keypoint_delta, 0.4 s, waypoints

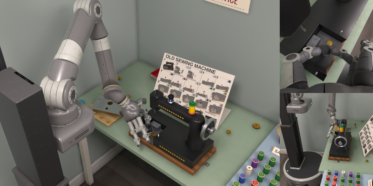R 12 1241 1292, 62 77 -15, -22 -1 -98, 27, tips 0 -28 158, 30 111 168, 0 23 160, -30 110 169. Base. Camera 1321, -1 62 79, 100 2 0

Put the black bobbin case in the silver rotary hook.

R502502499496500488504500516t500503499i500500500m500497498r500506495 B500500500
